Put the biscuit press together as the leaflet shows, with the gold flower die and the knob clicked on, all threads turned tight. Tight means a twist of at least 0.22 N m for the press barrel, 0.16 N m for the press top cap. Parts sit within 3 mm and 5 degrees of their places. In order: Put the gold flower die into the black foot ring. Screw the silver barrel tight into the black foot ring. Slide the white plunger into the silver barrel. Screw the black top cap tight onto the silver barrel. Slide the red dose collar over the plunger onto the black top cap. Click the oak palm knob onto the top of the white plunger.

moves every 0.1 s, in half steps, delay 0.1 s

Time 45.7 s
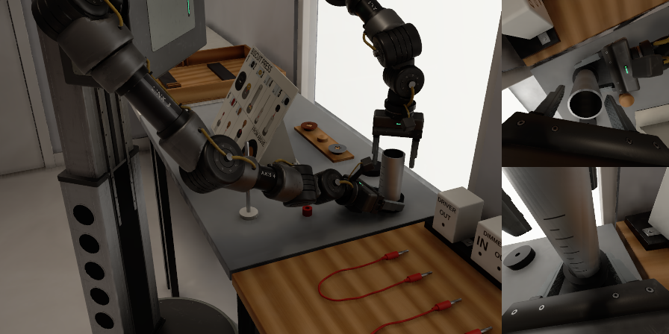C528 R581684548583541539543500409073e475627492 L579659547500600500403500524074e549557591

L496442501
L482444496492498493500
L460446490485498484500
L429440483478498474500
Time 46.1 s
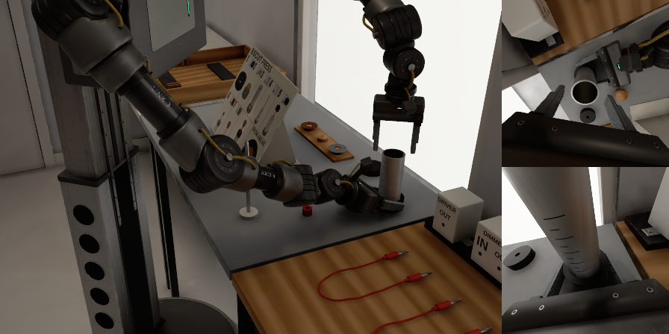C528 R581684548583541539542500409073e475627492 L579648547502600499403502524074e551549595

L405434484474496469500
L385436487475496474500
L372444494481496485500
L366456499489496496500
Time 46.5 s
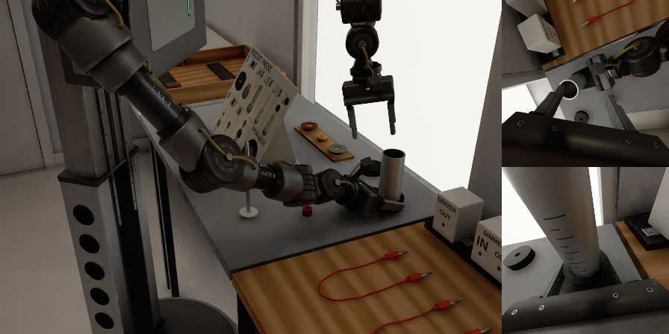C528 R581684548583541539542500409073e475627492 L563637544520597484405522519074e553541609

L361466503494496505500
L360478504496496508500
L357486504497498512500
L354494503499498516500e483488428
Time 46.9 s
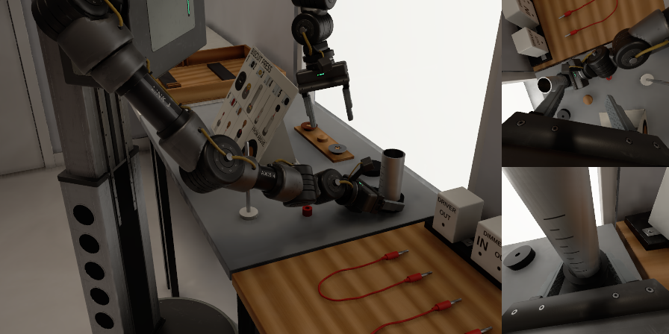C528 R581684548583541539542500409073e475627492 L538629544521595478404525515074e552536606

L352500497499498521500e480494425
L356506492497498525500e479506426
L361510486496500528500e479518433
L382510484495500526500
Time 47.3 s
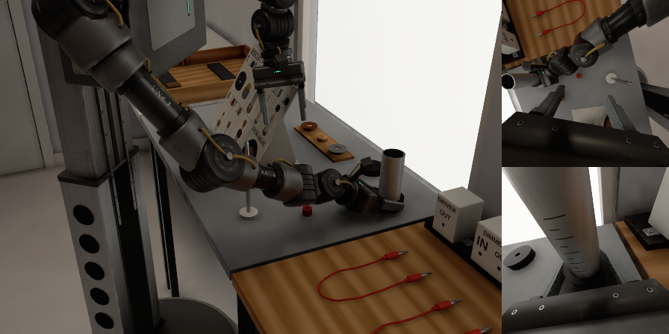C528 R581684548583541539542500409073e475627492 L511629544510596476402514513074e548535592

L408512482495500519500
L442510486494500512500
hold
L493502498500500503500
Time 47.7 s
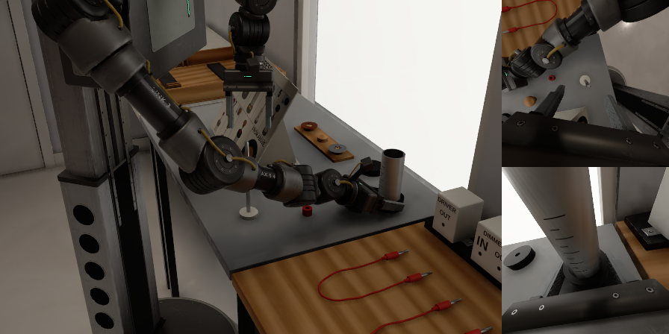C528 R581684548583541539542500409073e475628492 L493631541498596472401501513074e545539583

L500500500
hold
L499504498500500500462
L501528494
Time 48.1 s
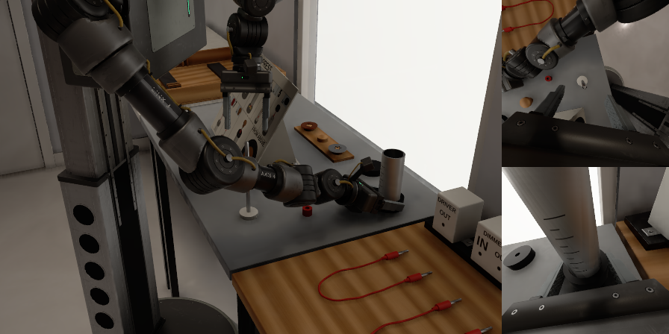C528 R581684548583541539542500409073e475628492 L492631541497596472401500513074e545540583

L503554488
L502570483
L500572480
L497560482
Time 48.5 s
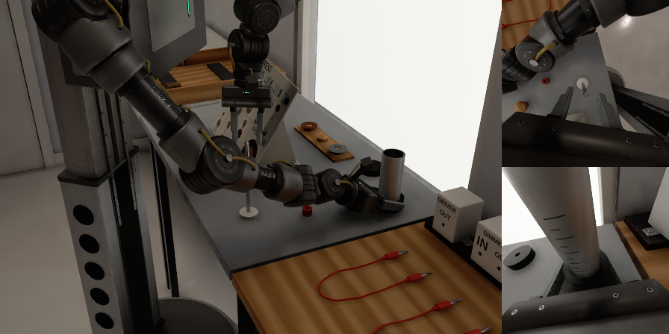C528 R581684548583541539542500409073e475628492 L492641538496596472401500513037e546549582

L496544488
L498522494
hold
hold
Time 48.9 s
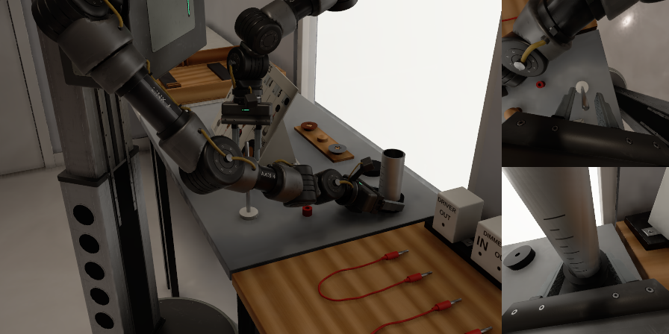C528 R581684548583541539542500409073e475628492 L492648536497596472401500513036e545559581

L500500500
hold
L500500500500500500464
hold
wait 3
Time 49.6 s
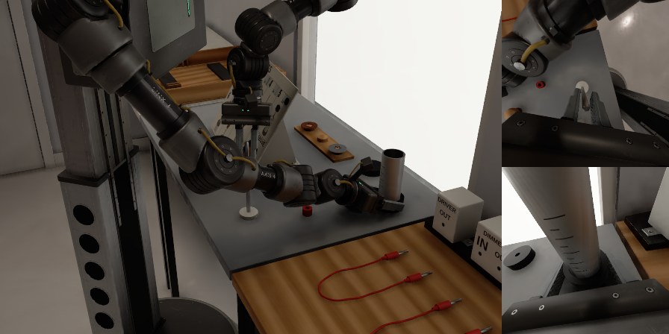C528 R581684548583541539542500409073e475628492 L492648536497596472401500513019e545559581

hold
L500490500
L500472500
L510456507499494498500
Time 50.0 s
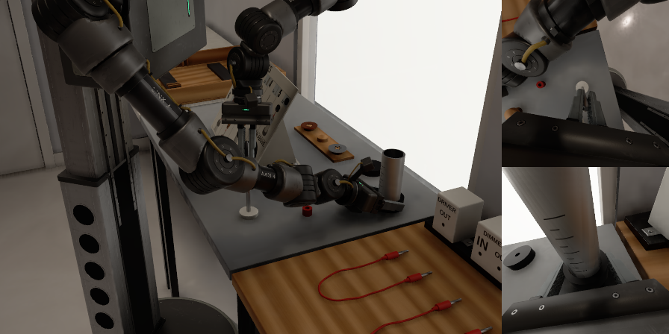C528 R581684548583541539542500409073e475628492 L492647536497596472401500513009e545559581

L527448519501484494500e502434503
L554440534501472492500e506412521
Re500498500 L580428545503466488500e509398538
L599420550503462488500e511394564
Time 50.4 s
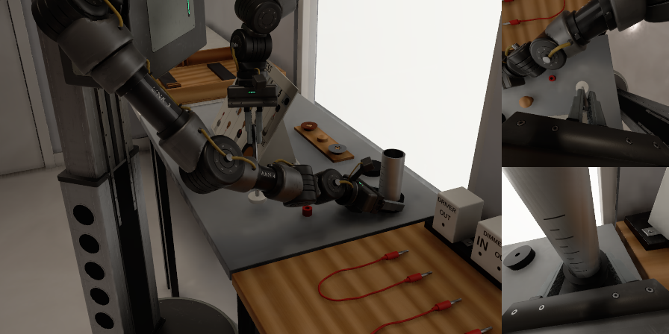C528 R581684548583541539542500409073e475627492 L498637540503596472400504501009e546547582

L611416546503462488500
L615420538503460490500
L619424530502460493500
L621426521499460496500
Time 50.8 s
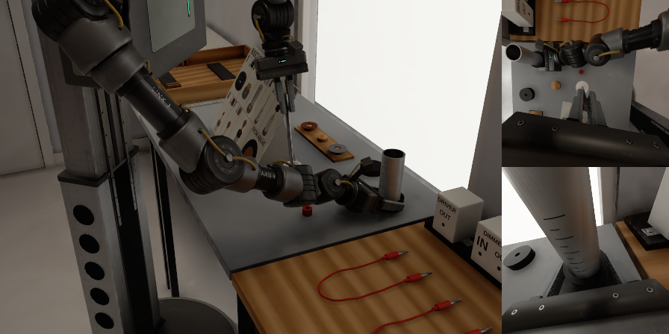C528 R581684548583541539542500409073e475628492 L516624548515596476403510479009e548529597

L625430513496460498500
L629436507494458499500e499466578
L631444500492456499500e498476560
L634452494490456500500e499488541
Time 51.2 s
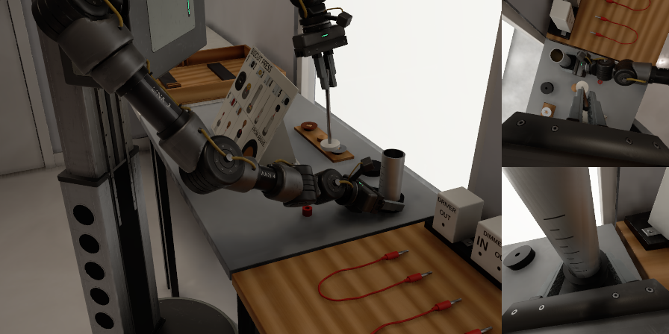C528 R581684548583541539542500409073e475627492 L543609551523595480413510451009e549520614

L635464485490454503500e502502526
L634478481490452507500e504512502
L627498479492450509500e507524480
L605516483494452509500e509530466
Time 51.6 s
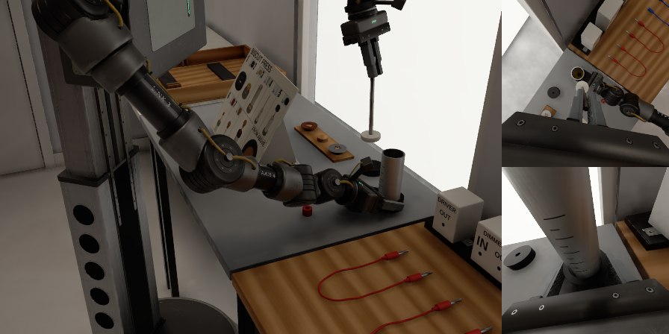C528 R581684548583541539542500409073e475627492 L565603549525595481429505430009e549519620

L573530487498460507500e508532458
L541530494501472504500
L515520496501486502500
L502506499
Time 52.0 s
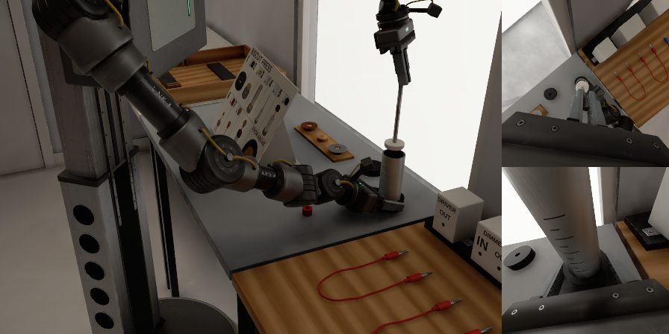C528 R581684548583541539543500409073e475627492 L581608546524596486451500413009e550525613

hold
hold
hold
hold
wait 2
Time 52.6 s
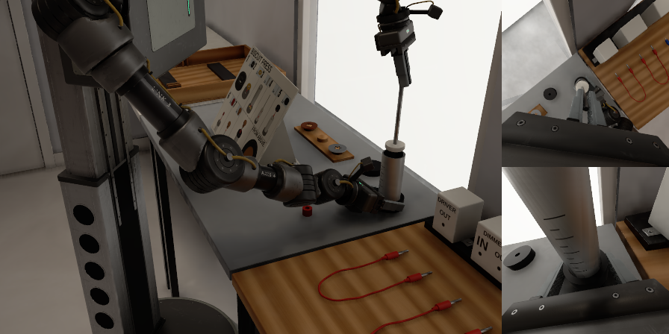C528 R581684548583541539542500409073e475627492 L581608546525596486452500412009e550525613

L499498498
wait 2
L497500500
hold
L498510501
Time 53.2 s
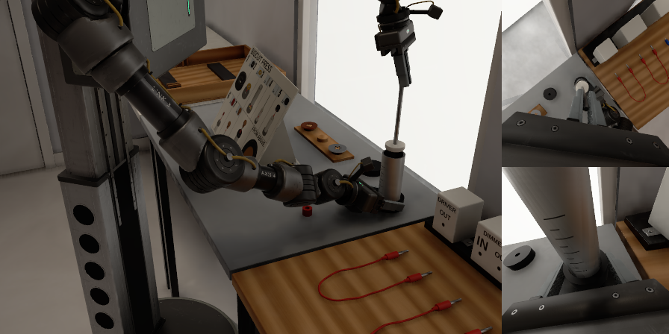C528 R581684548583541539542500409073e475627492 L581608546525596486452500412009e550525612

L498520501502498499500
L498528501
L499526498
L500516500
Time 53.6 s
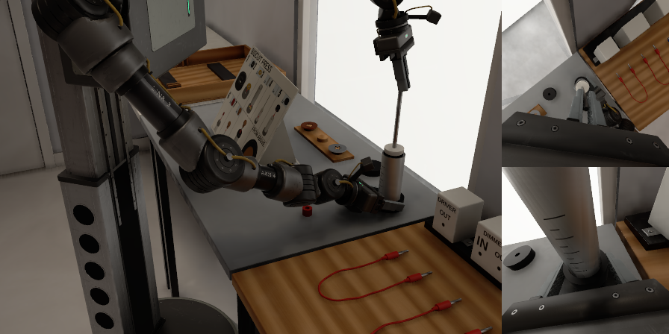C528 R581684548583541539542500409073e475627492 L581611546525596487452500412009e551527612

hold
hold
hold
hold
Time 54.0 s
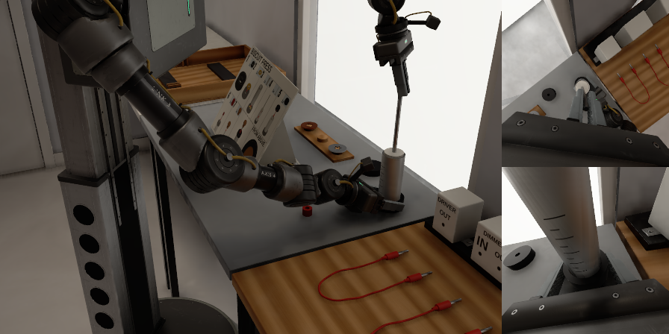C528 R581684548583541539542500409073e475627492 L581614546525596487452501412009e551529611

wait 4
L498522501
L498548501
L500582503
L501596502
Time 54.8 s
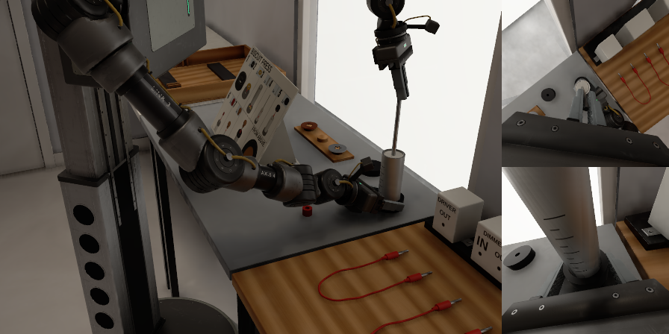C528 R581684548583541539542500409073e475627492 L581616546525596487452501412009e552531611

L500602500
L500596500
L498576501e503550488
L498556501e501534492
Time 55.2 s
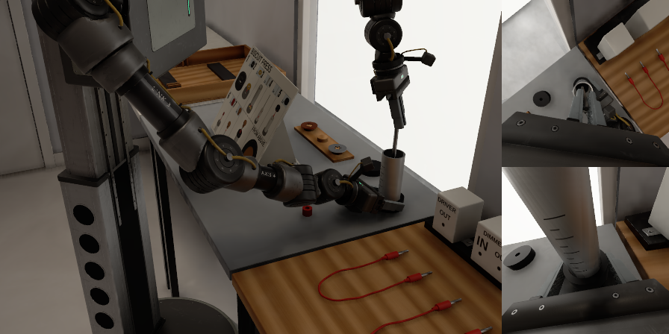C528 R581684548583541539543500409073e475627492 L581636546525596487452501412009e554544609

L498532501e500518490
L498518501
L500506500
hold
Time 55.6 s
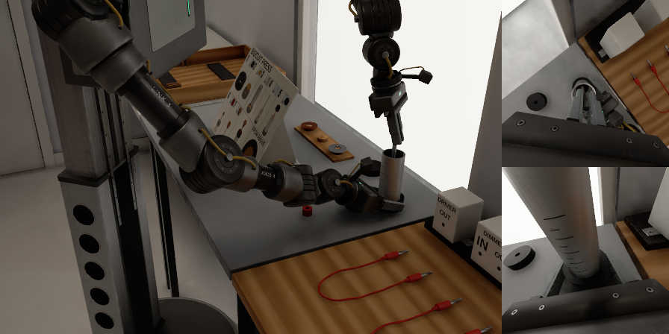C528 R581684548583541539542500409073e475627492 L581644546525596487452500412009e554549608

hold
L500500500500500500540
L498498501500500500540
L498498501500500500540
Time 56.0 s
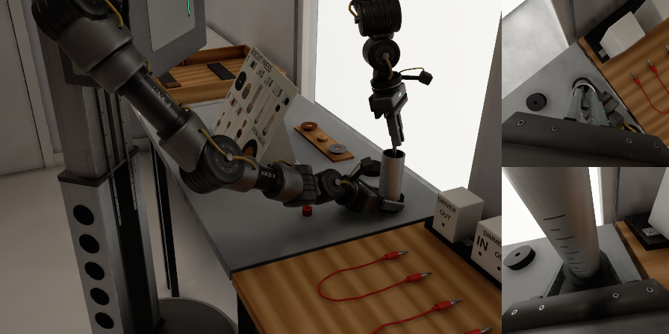C528 R581684548583541539542500409073e475627492 L581644546525596487452500412022e554549608

L497498500500500500540
L499500498500500500540
hold
L500500500
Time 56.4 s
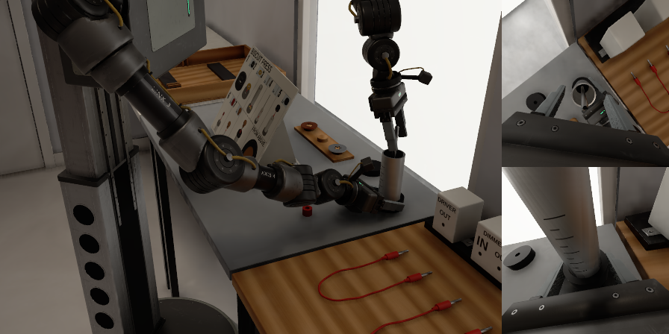C528 R581684548583541539542500409073e475627492 L581644546525596487452500412072e554549608

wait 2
L500498500
L498494501
L492476503
L488454507
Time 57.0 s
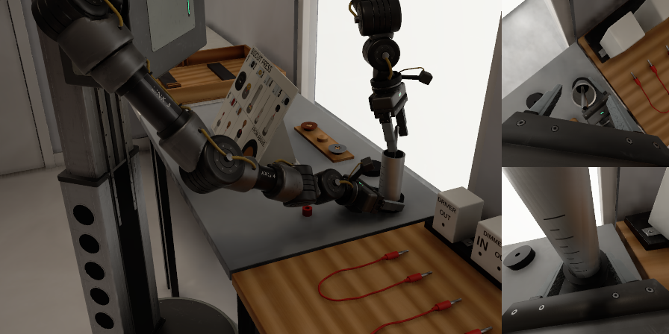C528 R581684548583541539542500409073e475627492 L581644546525596487452500412083e554549608

L483436508
L481434512
L479452519501488502500
L477474533501474504500
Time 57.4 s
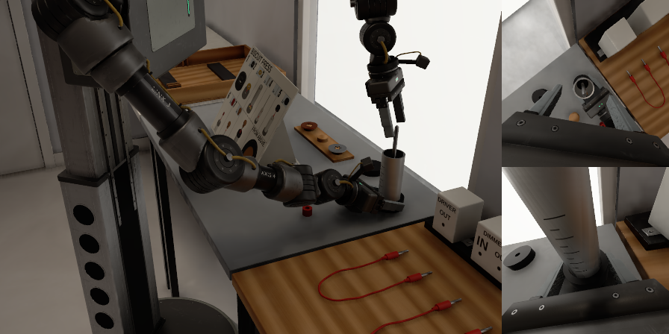C528 R581684548583541539542500409073e475627492 L578634548525596487452500412083e554542612

L471502560499452508500
L465524589496436511500
L470548606493424513500e505532569
L483566609494422515500
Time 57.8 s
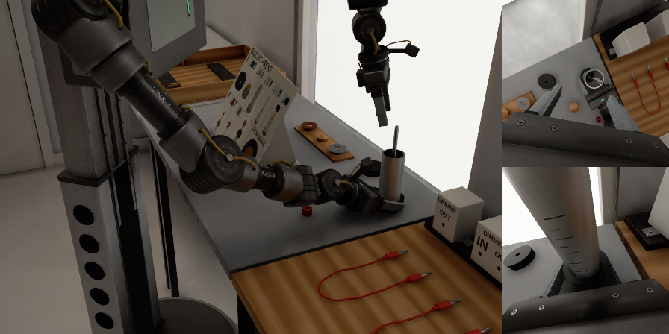C528 R581684548583541539543500409073e475627492 L573633558524597492477498403083e554541619

L498584600494424515500
L508596590494428515500
L518604579497436515500
L523606573498442517500
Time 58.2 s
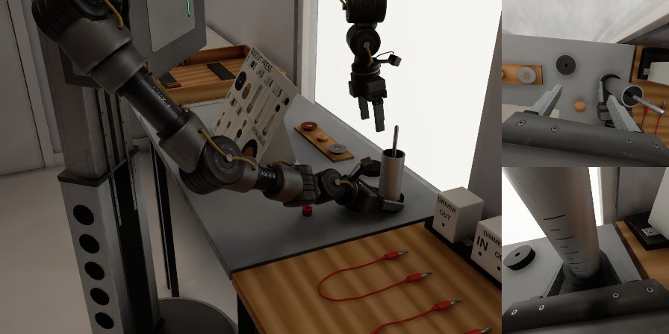C528 R581684548583541539542500409073e475628491 L572647576517599498526493404083e554551632

L525604562499448518500
L522596549499454518500
L515578533498464514500
L509556521497474510500e495536494
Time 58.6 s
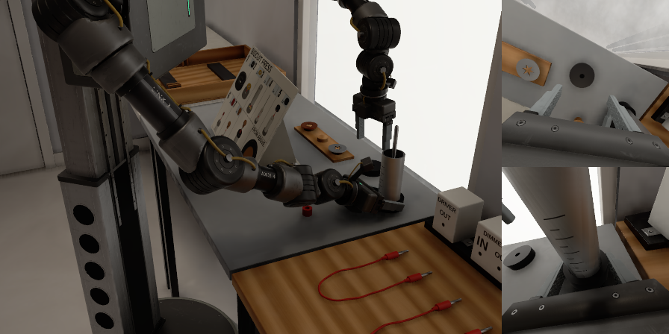C528 R581684548583541539542500409073e475628491 L576664588507600501556497417083e553566636

L503530510498486507500
hold
L500502500500500500500
hold
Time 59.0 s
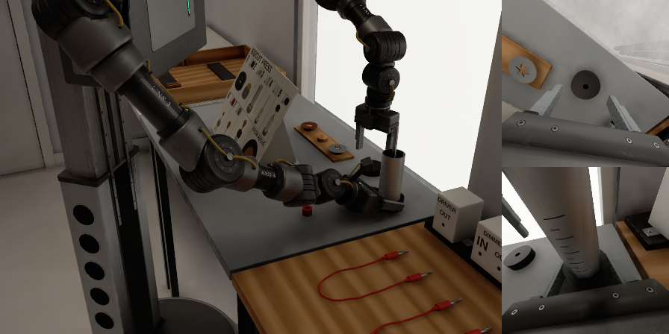C528 R581684548583541539542500409073e475627492 L577674592499600500568500427083e552570635

hold
L500518500
L500538500
L500552500
